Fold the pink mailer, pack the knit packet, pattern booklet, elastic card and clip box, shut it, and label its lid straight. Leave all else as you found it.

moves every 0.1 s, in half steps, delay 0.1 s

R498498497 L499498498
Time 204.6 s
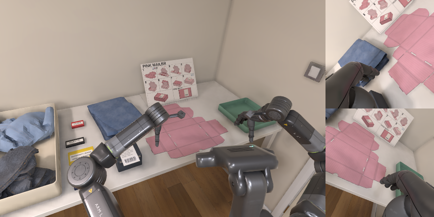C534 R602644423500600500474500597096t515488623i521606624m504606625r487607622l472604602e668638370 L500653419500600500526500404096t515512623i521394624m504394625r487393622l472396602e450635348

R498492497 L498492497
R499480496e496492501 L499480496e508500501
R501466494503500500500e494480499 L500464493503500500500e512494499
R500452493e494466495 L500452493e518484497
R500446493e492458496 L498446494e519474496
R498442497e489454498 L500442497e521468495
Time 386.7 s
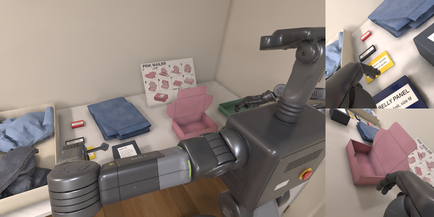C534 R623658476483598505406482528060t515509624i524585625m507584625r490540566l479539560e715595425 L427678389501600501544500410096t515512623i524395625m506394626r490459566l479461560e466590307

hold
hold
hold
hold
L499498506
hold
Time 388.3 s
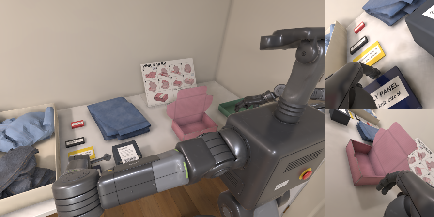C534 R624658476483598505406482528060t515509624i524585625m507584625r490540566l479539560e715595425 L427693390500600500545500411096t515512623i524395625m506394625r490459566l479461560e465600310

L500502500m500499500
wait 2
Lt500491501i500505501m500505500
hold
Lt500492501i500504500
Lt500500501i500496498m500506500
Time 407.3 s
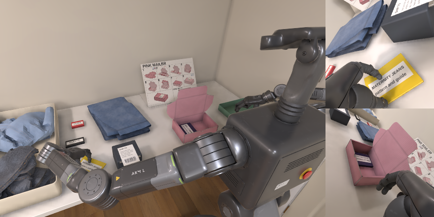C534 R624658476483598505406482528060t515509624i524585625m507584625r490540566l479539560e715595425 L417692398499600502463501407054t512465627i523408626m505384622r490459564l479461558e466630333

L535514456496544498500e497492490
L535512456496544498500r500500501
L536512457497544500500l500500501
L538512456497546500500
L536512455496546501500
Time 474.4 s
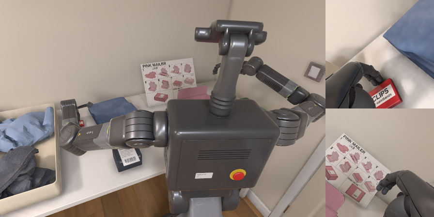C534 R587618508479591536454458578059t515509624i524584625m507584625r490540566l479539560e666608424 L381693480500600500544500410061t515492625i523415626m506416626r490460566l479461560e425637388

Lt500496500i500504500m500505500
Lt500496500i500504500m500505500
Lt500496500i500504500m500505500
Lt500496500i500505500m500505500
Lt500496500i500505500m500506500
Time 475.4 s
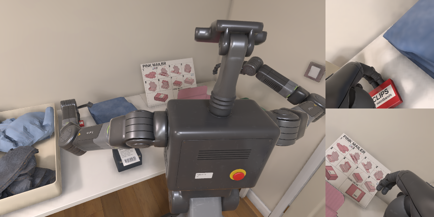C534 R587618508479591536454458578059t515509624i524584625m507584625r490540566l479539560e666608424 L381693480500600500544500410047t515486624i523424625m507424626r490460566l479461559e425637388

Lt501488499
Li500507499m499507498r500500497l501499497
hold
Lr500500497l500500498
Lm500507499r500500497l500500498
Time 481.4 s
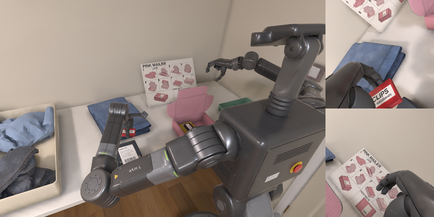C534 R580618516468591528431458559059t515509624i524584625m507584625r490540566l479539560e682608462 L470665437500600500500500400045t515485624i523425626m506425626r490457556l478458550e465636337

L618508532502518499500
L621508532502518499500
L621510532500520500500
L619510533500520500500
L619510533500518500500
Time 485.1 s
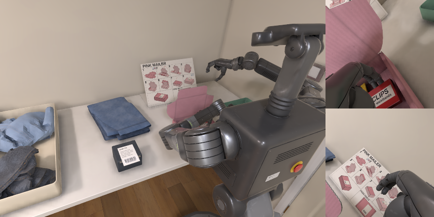C534 R580618516468591528431458559059t515509624i524584625m507584625r490540566l479539560e682608462 L573687483500600500536500407045t514484624i523425626m506425625r490457556l478458550e519646411

L500516497e496492505
L500514497t502488499i500506499m500507498e498494504
L499506498
hold
hold
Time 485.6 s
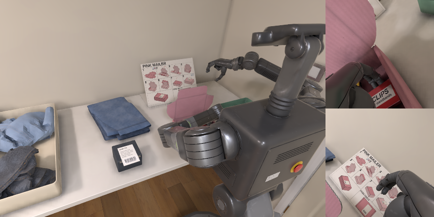C534 R580618516468591528431458559059t515509624i524584625m507584625r490540566l479539560e682608462 L573692483500600500536500407045t515485624i523425626m506425625r490457556l478458550e518645412

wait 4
L498498497
hold
hold
hold
Lt500494499i500503499m500503499
Lt499500500i500501500m500501500
Lt500501500i500499500m500499500
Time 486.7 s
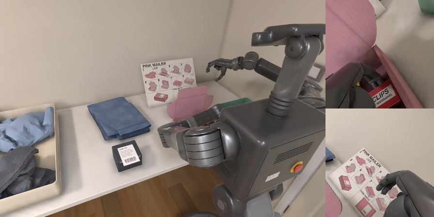C534 R580618516468591528431458559059t515509624i524584625m507584625r490540566l479539560e682608462 L573692483500600500536500407046t515486625i523425625m507425625r490457556l478458550e517645412

Lt500501500i500498500m500498500
Lt500501500i500497500m500497500
Lt500502500i500497500m500497500
Lt500507500i500492500m500492500r500502504l500502503
Lt500505500l500501503
Lt500503500r500502507l501502506
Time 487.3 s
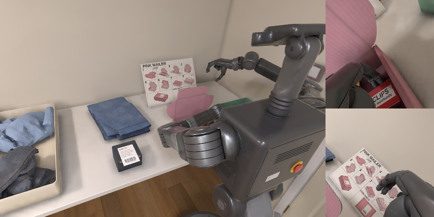C534 R580618516468591528431458559059t515509624i524584625m507584625r490540566l479539560e682608462 L573692483500600500536500407054t515489625i524420626m507420625r490457556l478458551e517645412

Lr500500504l500501504
Lt500499500r500500504
Ll500500502
Lr500500502
Lr500500502l501500502
hold
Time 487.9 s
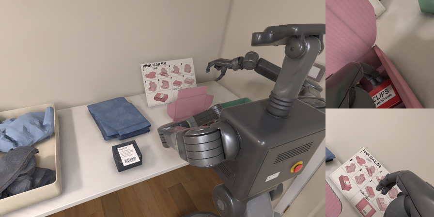C534 R580618516468591528431458559059t515509624i524584625m507584625r490540566l479539560e682608462 L573692483500600500536500407062t515492625i524415625m507415625r490459565l478460558e517645412

L500490497r500501501
L501456494r500501501l500500501e489462523
L501420492e476426542
L499398491e470404548
L496402488500502500500e475420535
L488414479501508502500e469444515
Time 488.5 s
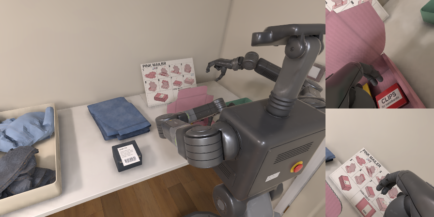C534 R580618516468591528431458559059t515509624i524584625m507584625r490540566l479539560e682608462 L573680482500600501537501407062t515492625i524415625m507415625r490460566l478461559e513634417

L476430470503516500500e452466497
L459448460507526500500
L448462454510532500500
L440472450511536502500
L440476450511536502500e408500440
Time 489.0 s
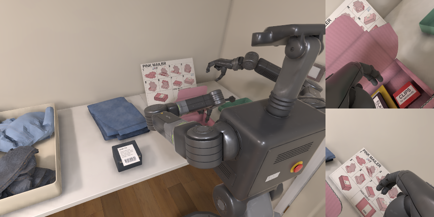C534 R580618516468591528431458559059t515509624i524584625m507584625r490540566l479539560e682608462 L566664475500600505522505403062t515492625i524415625m507415625r490460566l478461559e499625415

L440476450510536500500
L441478448512536499500
L440478450510536500500
L444480452510534500500
L462484468507522500500
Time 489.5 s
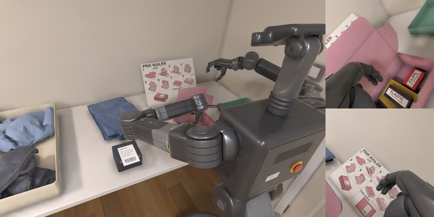C534 R580618516468591528431458559059t515509624i524584625m507584625r490540566l479539560e682608462 L552659463502599514491515401062t515492625i524415625m507415625r490460566l478461559e477624398

hold
hold
hold
hold
hold
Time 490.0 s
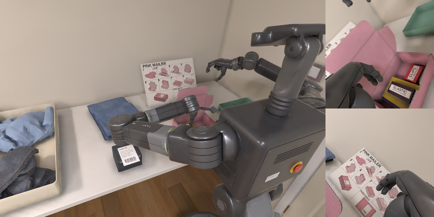C534 R580618516468591528431458559059t515509624i524584625m507584625r490540566l479539560e682608462 L548657460503598517482518403062t515492625i524415625m507415625r490460566l478461559e471622391

hold
Lt500502500i499497500m499505499
Lt500509501i497490501m498521490
Lt500516500i494484500m499535472
Lt500517498i494484498m500534457
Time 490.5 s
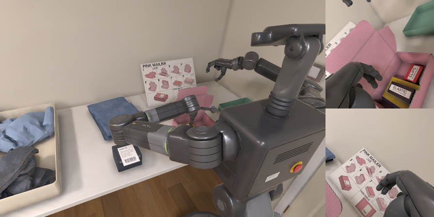C534 R580618516468591528431458559059t515509624i524584625m507584625r490540566l479539560e682608462 L548657460503598517482518403064t515497625i522408626m505429620r490460566l478461559e471622391

Lt500512497i494490497m503520465
Lt500506498i497496498m501505479
Lm500501491
Lm500501495
Lm500501497
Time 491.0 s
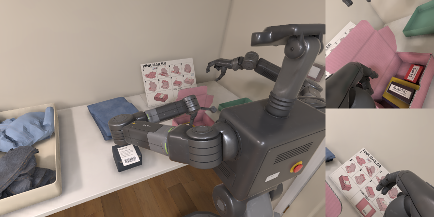C534 R580618516468591528431458559059t515509624i524584625m507584625r490540566l479539560e682608462 L548657460503598517482518403070t515512623i515398625m506456576r490460566l478461559e471622391

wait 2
Rt500499500i500501500
Rt500495501i499506501m499489496
Rt500488501i496514501m498471482
Rt500482499i494516499m499464464
Rt500484497i494515497m500474459
Rt500490498i495508498m501487472
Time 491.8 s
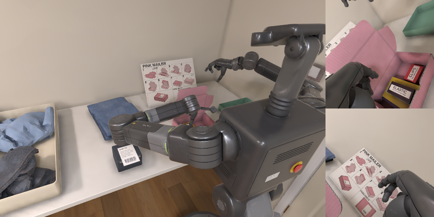C534 R580618516468591528431458559063t515498625i520597626m505556607r490540566l479539560e682608462 L548657460503598517482517403070t515512623i515399625m506456574r490460566l478461559e471622391

Rm501496488
Rm501498493
Rm500500495
hold
Ri500502499
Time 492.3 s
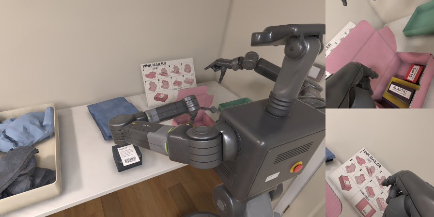C534 R580618516468591528431458559070t515488623i515604624m506543576r490540566l479539560e682608462 L548657460503598517482518403070t515512623i515399625m506456574r490460566l478461559e471622391

hold
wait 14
R501500494502498499500i499500500 L495496496501502502500t500498501i499500500
R513512484503484498500t500505501i500495500 L478486496507516503500t500488501i500505500
R525526470507470495500t500511501i500489500 L459476495512530504500t500483501i500511500
R533536460510462493500t500514501i500489500 L447470491516538506500i500511500e447456429
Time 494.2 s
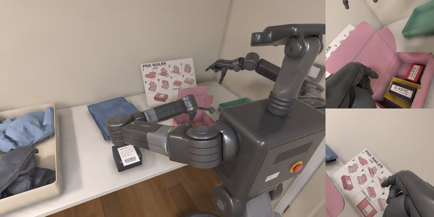C534 R581620515467591527427458554065t515491624i515598626m506544575r490540566l479539560e683608461 L545656460503598519476519405061t515505624i515402626m506456574r490460566l478461559e470621389

R532538458513460494500t500513500i500489500 L446470489516540506500t500488500i500511500
R533538460511460495500t500512500i500488500 L444470490516540506500t500488500i500512500
R535538463510460493500t499513500i500489500 L444470490516540506500t500489500i500511500
R537538462510458493500t500506500i500496500 L446470489516540506500t501489500i501509500m500500499r500500499l500500499
R535538460511458492500t501520498i502484498m500500497r500501498l500501498 L447472491516540506500t500501500i500501500m500501500r499500500l501500500
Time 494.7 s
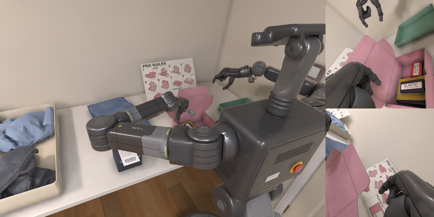C534 R590630506464590523412459523035t515511624i515579625m506544575r490540566l479539560e694608453 L533649458506595531445529422032t515486624i515421625m506456574r490460566l478461559e459610372

R535538460510458493500t500502500i500498500m501500500r499500500l500501500 L451474493516538506500t500499500i500503500m500500501r499500500
R534536461510458493500i500499500r500500501 L457476498516538508500t501486498i501517497m500500498r500500498l500500499
R527532469510458493500t500495501i499506501m500500501l500500501 L469478505514538512500t500499500i500501500m500499500r501500500l500501500
R517526476511460492500t500499500 L480482514513536518500
R507520483516462491500 L489486523512534524500m500500501r500500501l500500501
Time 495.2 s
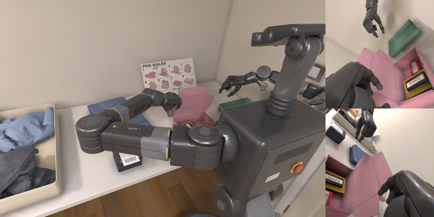C534 R598639497462590518408463488029t515516625i515576626m506544574r490540566l479540560e699609447 L523643458510591540422532447020t516478624i516430625m506456573r490460565l479461559e456602362

R500516490522464489500 L495488528511532526500
R490510497525468487500 L502488533511532529500
R481504504527470486500 L507492534511532529500i500499500
R473498510528470488500 L509494537511530529500
R466494514528470488500e458508537 L509494537511530529500
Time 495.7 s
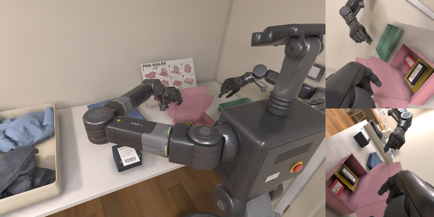C534 R596642496464590525413477457029t515517624i515577626m506544574r490540566l478539560e695613451 L522641466502589546405516473029t515484624i515423625m506456574r490460566l478461560e458602372

R464494515528470488500e455502540 L508492536512530531500
R464492515528470488500 L507494534511530529500
R467494516528470488500 L507496534511530529500
R468492518528470488500 L506494533510528527500e525482549
R468494518528472488500 L505494521507518520500
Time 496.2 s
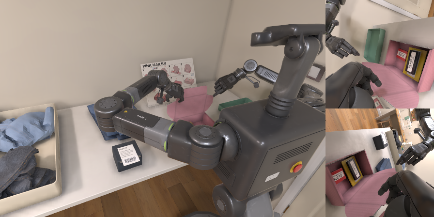C534 R588641501465586537426498433029t515517624i515577626m506544574r490540566l478539560e684614460 L523640476493584554400493498029t515484624i515423625m506456574r490460566l478461560e463600384

R470494516526474489500 L500496507503508508500
R480494509517482493500
R490496503508492497500
hold
R500498497
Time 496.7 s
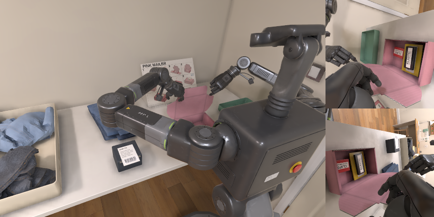C534 R583640505464582544437513423029t515517624i515577626m506544574r490540566l478539560e676614465 L523639478491582556401487504029t515484624i515423625m506456574r490460566l478461560e465598388

hold
hold
hold
R498496497 L500498497
hold
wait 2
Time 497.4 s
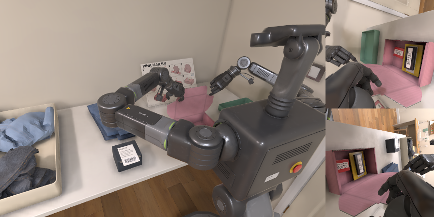C534 R583640504464582544437513423029t515517624i515577626m506544574r490540566l478539560e676614465 L524639478491582556401487503029t515484624i515423625m506456574r490460566l478461560e465598388

R494514499 L501516504
R488532504 L503534510
R485544506 L503546515
R486544508 L502544516501500502500
R486542508 L500544514
R487540506e488510501 L502540513
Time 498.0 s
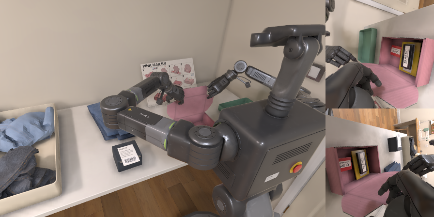C534 R580647506464582544437513423029t515517624i515577626m506544574r490540566l478539560e674617465 L524647481491582556401487504029t515484624i515423625m506456574r490460566l478461560e466602390

R492526503 L501526509
Ll501500500
L500502497t501499500
hold
Lt501498500
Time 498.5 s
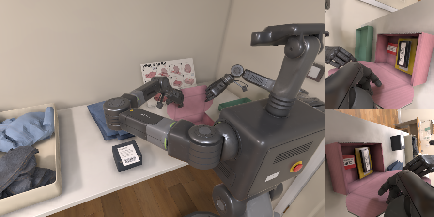C534 R579653507464582544437513423029t514516624i515577626m506544574r490540566l478539560e672618465 L524653483491582557401486504030t514485624i515423625m506456574r490460566l479461560e468605392

hold
R499496498498506504500t501502500i500498499 L499498498499494496500t501500500i500505500
R500496500494516509500t502512499i501488498m500500499r500500499l500500499 L497496500502484489500t501489499i500510499m500500499r500500499l500500499
R502494499490526514500t503527494i503474493m500500497r500500497l500500497 L498496497502474482500t502474495i502524494m500500497r500500497l500500498
R504494495487532516500t504540487i505464486m500500497l501500497 L498494494502468479500t505461488i505534487m500500497l500500497
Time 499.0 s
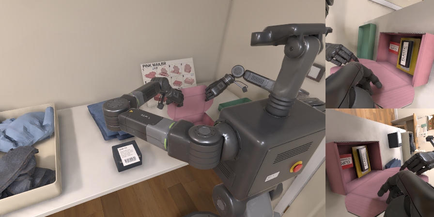C534 R579653507464582544432509427021t515520624i516570624m506544573r490540566l478540559e673619465 L524653483491582557400490498023t514481624i515430625m506456573r490460565l479461559e467605391

R504494492486534518500t504530489i504475490m500500497r500500497 L501494492503466476500t504470490i504525490m500500497r500500497e484500474
R504494492485534520500t500485504i497519505m500500502r500500502l500500502 L501494492505466477500t500514503i498483504m500500502r500500502l500500502
R504494492485534520500t501478505i496525507m500500504 L500494490504466478500t501521505i498477506m500500502r500500502l500500502
R502494489487534519500t500476505i490530506 L503494490503466476500t501523504i497474505m500500503
R502496489486534518500t501484501i496507500 L504498492503466476500t502515501i499491501m500500502r500500502l500500501
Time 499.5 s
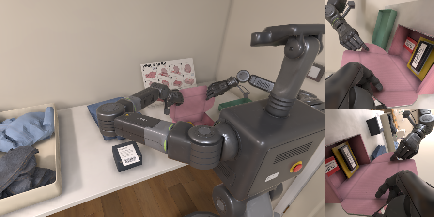C534 R579652506463582544415489449021t514522625i517573626m506543574r490540565l479539559e681621460 L524652482491582556405509470021t514478625i515428626m506457573r490460565l479461559e464606385

R500496490486534518500i499496499 L504498492503466476500i500502499
R500498490486534518500t502497500 L506498491503466476500t502502500i500506499
R500498490486536518500t502506499i500498499 L509496491504464475500t501493500i500503500
R500496490486536518500t502521498i501490498m500500498r500500499l500500499 L507496493504464475500t502474496i502515497m500500498r500499498l500500498
R497496490487534519500t504536492i503477493m500500497r500500497l500500498 L507496493504466478500t504459489i504529491m500500497r500500497
